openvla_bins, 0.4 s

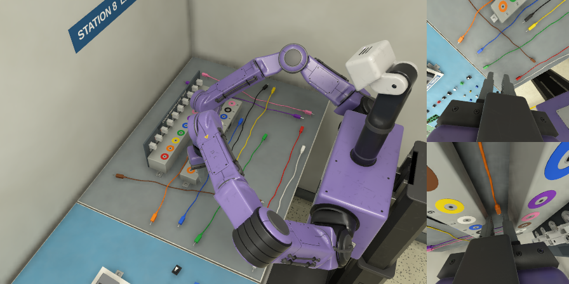R -10 -116 1543, 12 11 99, -92 -36 15, 23. L -20 98 1119, 0 65 76, 96 -20 17, 21. Base. Camera 1149, 0 -65 -76

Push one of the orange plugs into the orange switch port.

126 135 139 128 128 128 63 128 128 128 128 128 128 57 128 128 128
